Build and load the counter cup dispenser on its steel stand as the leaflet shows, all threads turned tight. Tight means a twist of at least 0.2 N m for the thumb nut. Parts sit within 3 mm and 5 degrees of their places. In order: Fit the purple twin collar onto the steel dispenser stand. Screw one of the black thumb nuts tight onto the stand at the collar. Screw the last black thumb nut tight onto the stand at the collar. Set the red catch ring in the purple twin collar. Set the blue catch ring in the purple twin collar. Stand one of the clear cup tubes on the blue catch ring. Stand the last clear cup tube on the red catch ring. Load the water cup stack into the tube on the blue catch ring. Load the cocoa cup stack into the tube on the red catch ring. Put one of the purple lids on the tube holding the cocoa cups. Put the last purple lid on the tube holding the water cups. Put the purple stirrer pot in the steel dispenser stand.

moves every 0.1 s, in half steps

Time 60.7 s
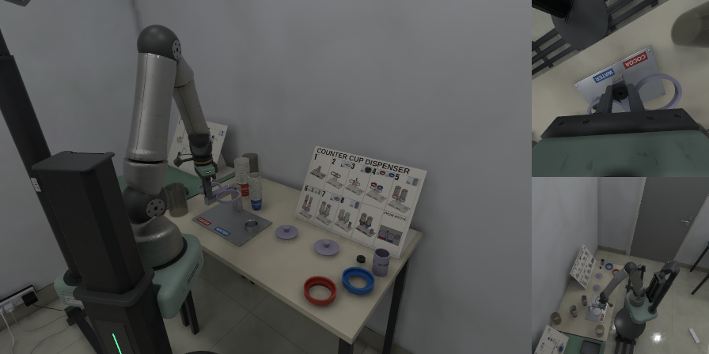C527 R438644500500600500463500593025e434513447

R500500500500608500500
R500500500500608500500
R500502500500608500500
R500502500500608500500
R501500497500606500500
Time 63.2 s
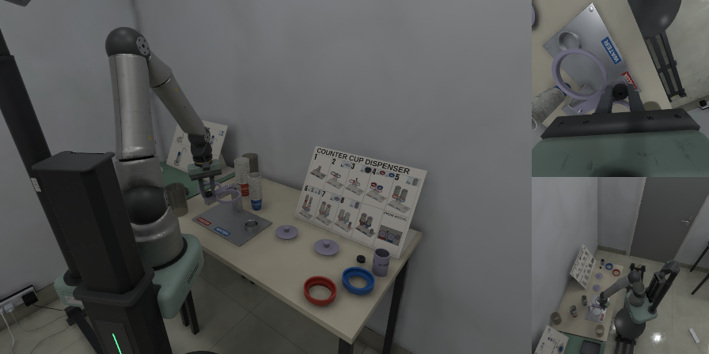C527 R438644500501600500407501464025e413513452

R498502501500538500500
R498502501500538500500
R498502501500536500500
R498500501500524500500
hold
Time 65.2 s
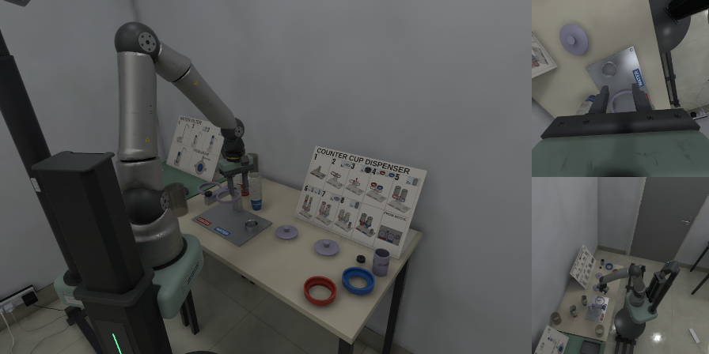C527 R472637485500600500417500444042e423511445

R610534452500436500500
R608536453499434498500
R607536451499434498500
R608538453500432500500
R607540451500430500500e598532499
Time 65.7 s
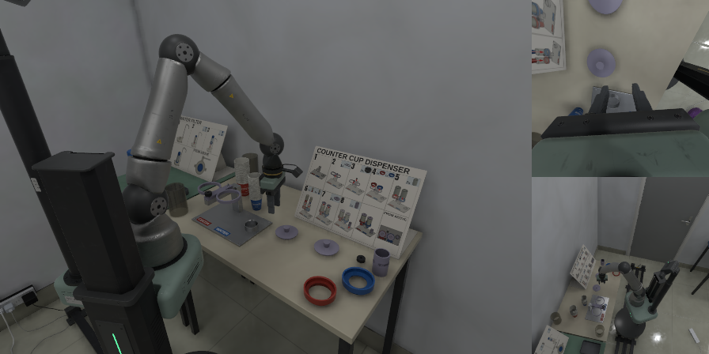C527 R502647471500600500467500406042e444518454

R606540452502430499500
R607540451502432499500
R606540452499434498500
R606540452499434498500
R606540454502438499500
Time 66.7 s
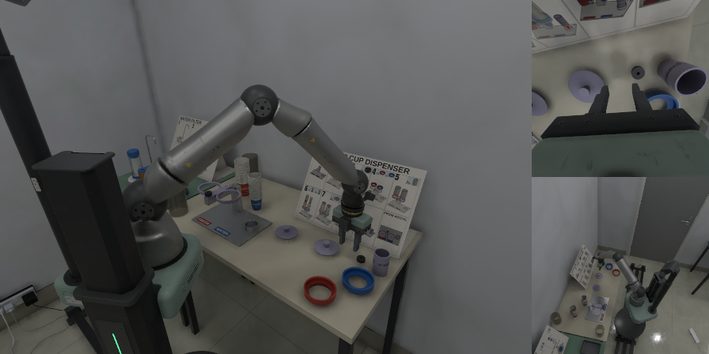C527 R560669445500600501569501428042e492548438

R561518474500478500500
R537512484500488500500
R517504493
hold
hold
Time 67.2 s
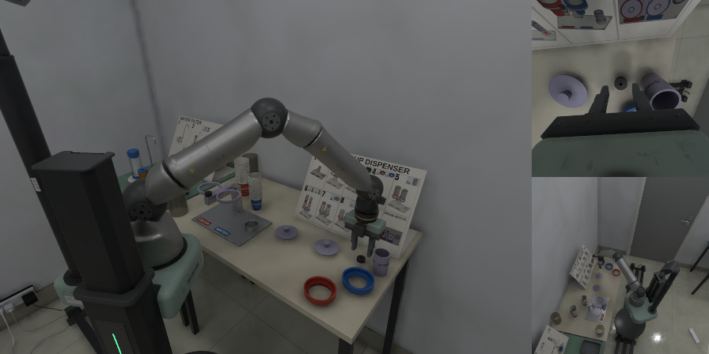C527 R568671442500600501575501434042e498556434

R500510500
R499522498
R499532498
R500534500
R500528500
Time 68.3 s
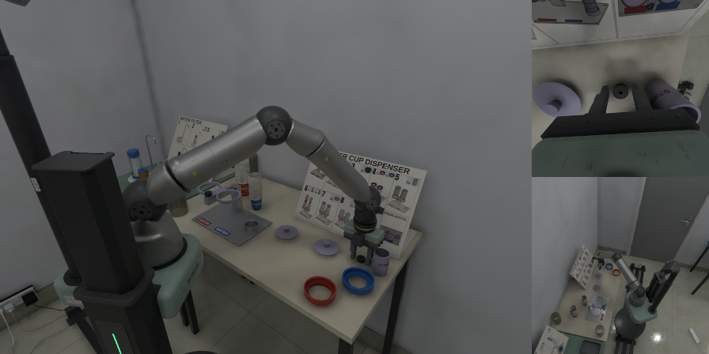C527 R568680442500600500575500434042e500561435

hold
hold
R500500500500500500474
hold
R500496500
R496480502500496500500
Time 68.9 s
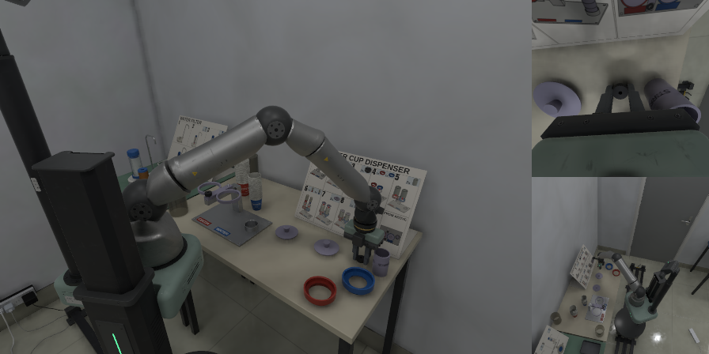C527 R568680442500600500575500434026e500561435

R488460507500492500500
R467444523500478500500
R445434539500462500500
R424434551498448501500
R413442560499438503500
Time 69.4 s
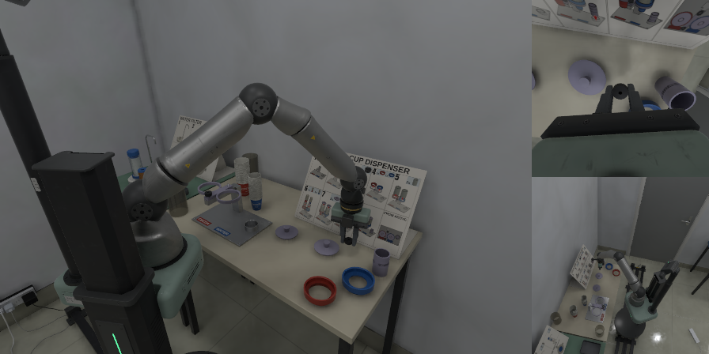C527 R556664450501600500591499458026e490545436

R410450563499432503500
R411454561500428500500
R413458560500426500500
R415462556501426502500
R420468557501426502500
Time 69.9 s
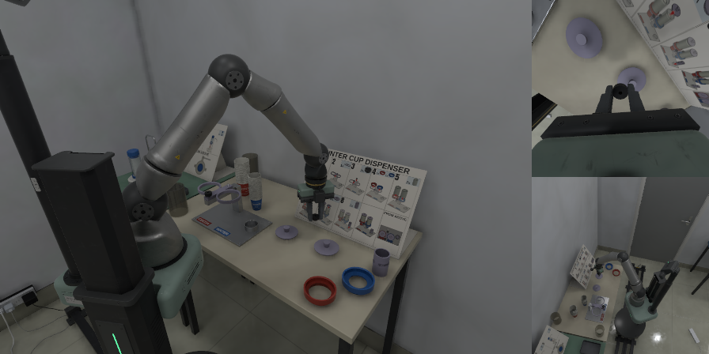C527 R531652467501600500597499526026e474529436

R421470554499426503500
R421470554498426501500
R423472553500428500500
R423474553501428502500
R423474553501426502500
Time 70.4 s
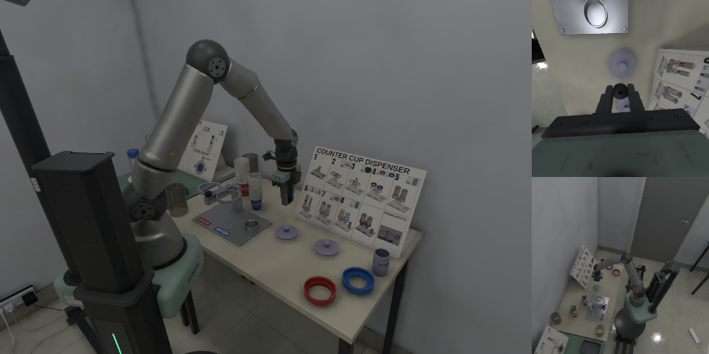C527 R509644482500600500555500583026e463521436

R421474554500426500500
R419476555500428500500
R416478558501428502500
R413478560501426502500
R407478562500426500500
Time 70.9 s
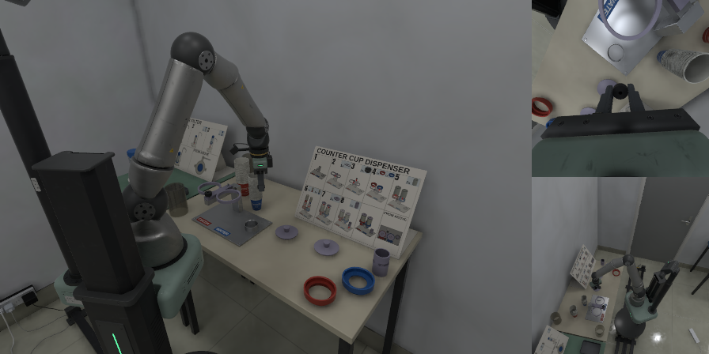C527 R486637498500600500486500599026e455517438

R404482566500430500500
R401488567501434502500
R402494566501440502500
R418510557500452500500
R439524544500466500500
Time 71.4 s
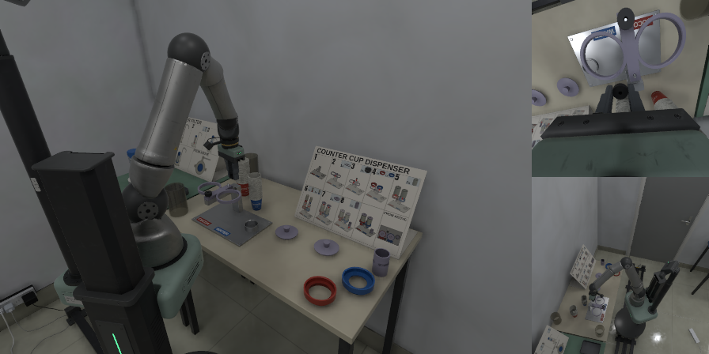C527 R460635515500600500433500574026e452518446

R463528525501480502500
R484524509
R496514502500498500500
hold
R500500500
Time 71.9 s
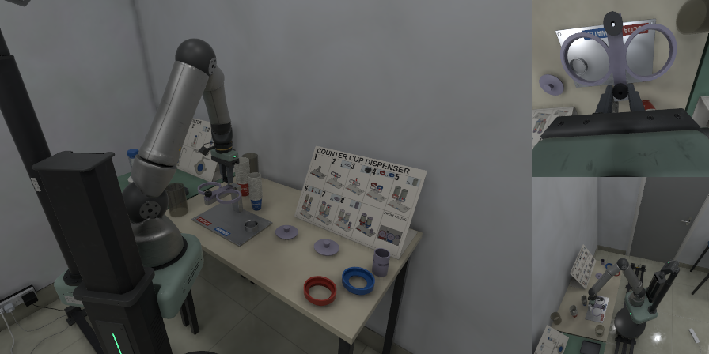C527 R454640519500600500426500567026e454521451

hold
R500502500
R500506500
R500508500
R500510500
R500510500
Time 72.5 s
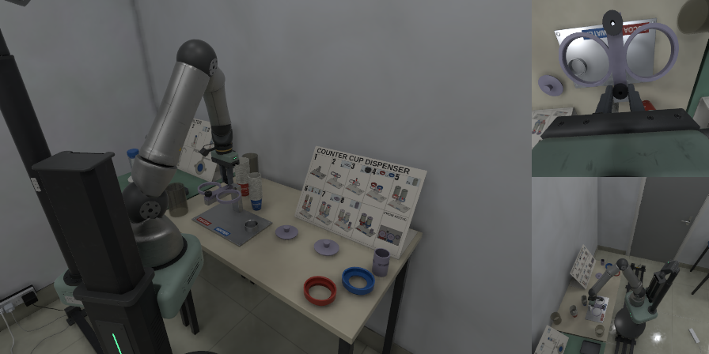C527 R455642519500600500426500567026e455522452

R501510502
R500510500
R500506500
hold
hold
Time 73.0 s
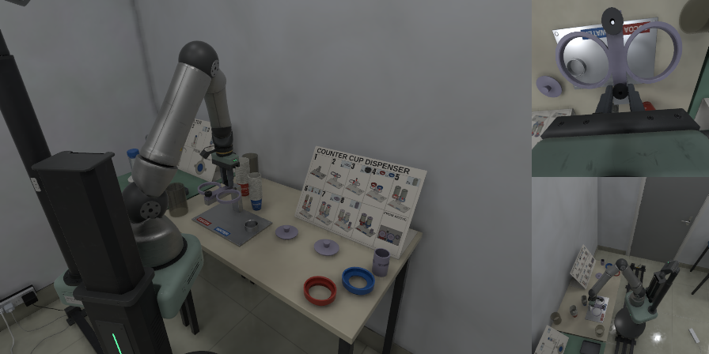C527 R455643519500600500426500567026e456522453

R500502500502546499500
R500502500502594499500
R500502500500608500500
R500502500500608500500
R500502500500608500500
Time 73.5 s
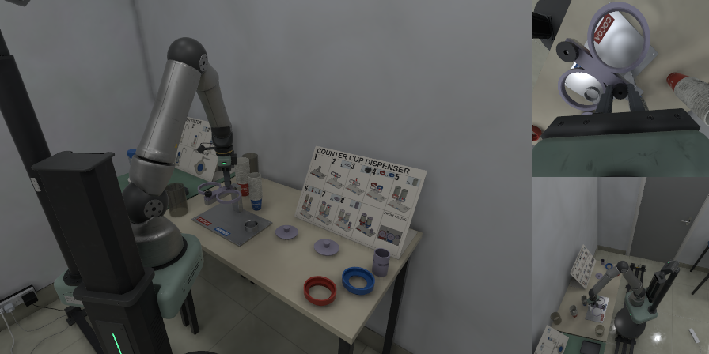C527 R455643519500600500504500600026e448520455

R500502500500608500500
R500502500500608500500
R500502500500606500500
R500502500500606500500
R500502500500608500500
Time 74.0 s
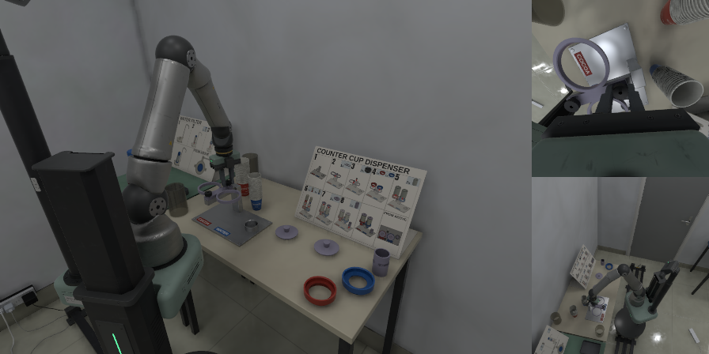C527 R455643519500600500589500547026e440519458

R500502500500608500500
R500502500500608500500
R500502500500608500500
R500502500500608500500
R500502500500608500500
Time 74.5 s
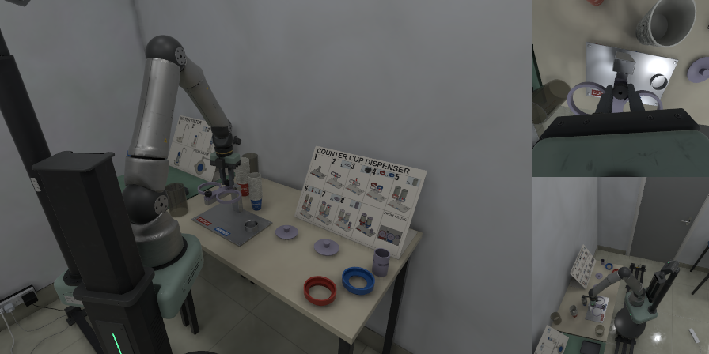C527 R455643519500600500584500446026e433518461

R500502500500608500500
R500502500500608500500
R500502500500606500500
R500502500500606500500
R500502500500608500500
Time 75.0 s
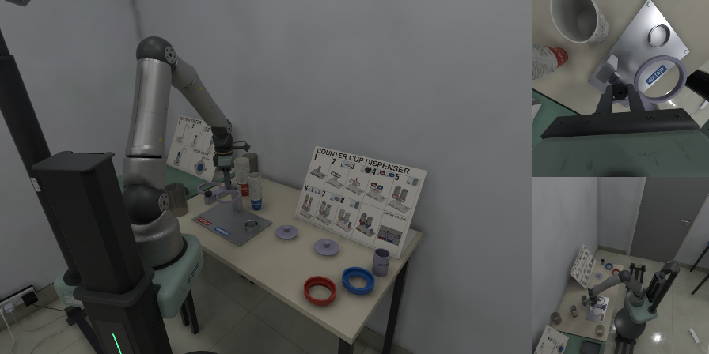C527 R455644519500600500496500400026e426519464

R500502500500608500500
R500502500500608500500e481504511
R500502500500606500500
R500502500500600500500
R500502500500562500500
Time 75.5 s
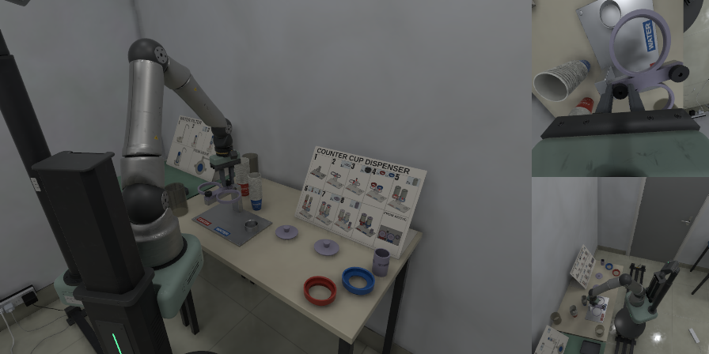C527 R455644519500600500415500447026e419520467

R500502500500520500512
hold
hold
hold
R500500500500492500500
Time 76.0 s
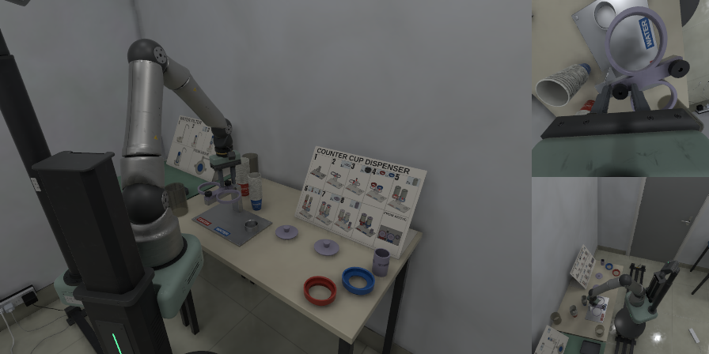C527 R455644519500600500414500449038e419520467

R500500500500454500500
R498500501500412500500
R500498500500394500500
R500498500500392500500
R500500500500394500500
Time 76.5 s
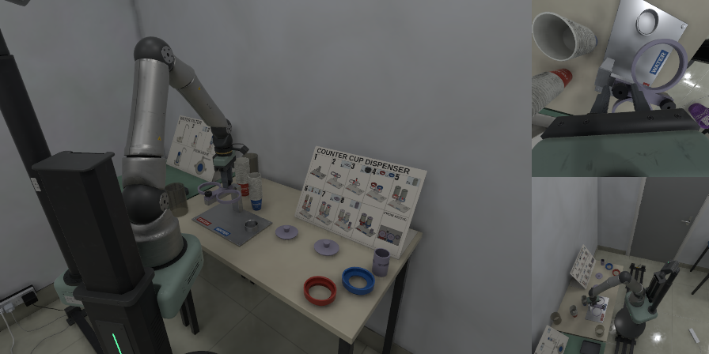C527 R454644519500600500484500401038e424519465

R500502500500392500500
R502500499500392500500
R500500500500394500500
R500500500500394500500
R500500500500392500500
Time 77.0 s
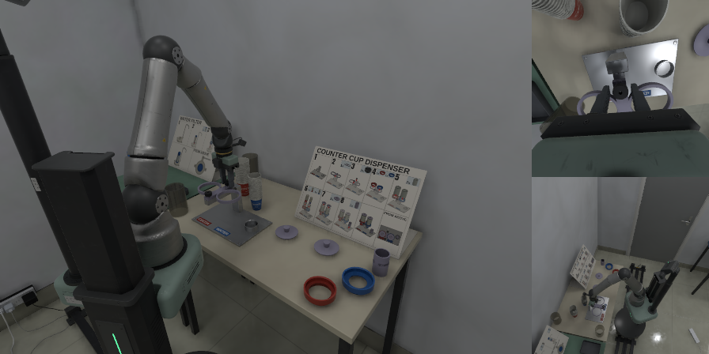C527 R455644519500600500577500436038e431518462

R500500500500392500500
R500500500500392500500
R500500500500394500500
R500500500500394500500
R500500500500392500500
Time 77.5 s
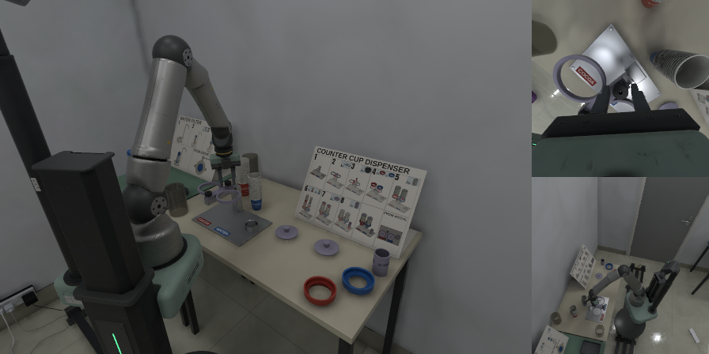C527 R455644519500600500594500535038e438518459

R500500500500392500500
R500500500500392500500
R500500500500394500500
R500500500500394500500
R500500500500392500500
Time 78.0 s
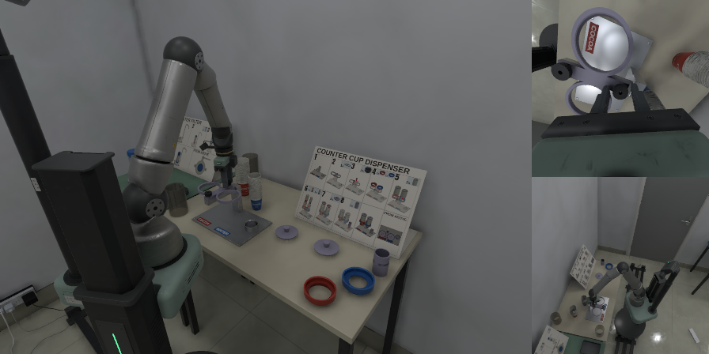C527 R455644519500600500517500599038e446520457

R500500500500392500500
R500500500500394500500e537510486
R500502500500394500500
R500500500500400500500
R500500500500438500500
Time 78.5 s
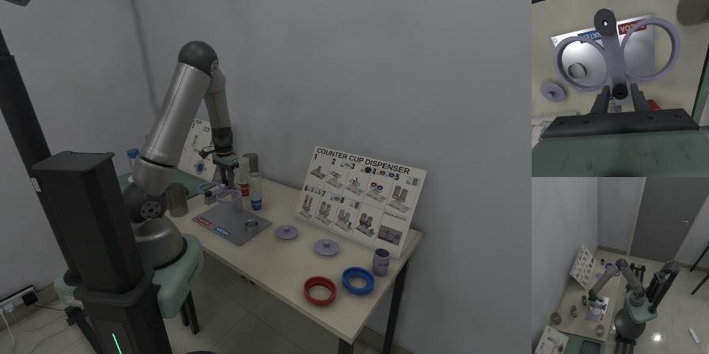C527 R454644519500600500428500569038e455522453

hold
hold
hold
R498500501500500500462
hold
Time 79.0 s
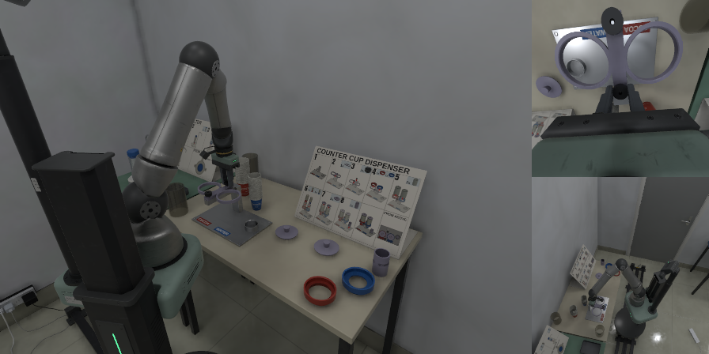C527 R455644519500600500426500567025e456523453

R500500500
hold
R500500500500524500500
R500500500500570500500
R500500500500600500500
R500500500500606500500
